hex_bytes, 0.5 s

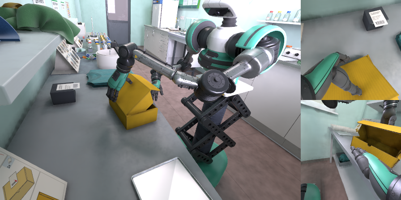R 94 465 802, 31 86 -40, -39 -27 -88, 29, tips 56 104 75, 27 143 97, 5 153 102, -18 145 98, -40 123 85. L -121 331 660, 21 80 56, 74 -50 44, 96, tips 16 11 123, 21 -104 125, 4 -106 125, -12 -107 121, -28 -104 102. Base. Camera 1244, 3 50 87, 100 -7 0

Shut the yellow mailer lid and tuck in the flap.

800800800800800800B2480080080080080080080080080080080080080080080081274C7E679E81C7C60007FA7E6806800800800800800800800800800800800800800800800
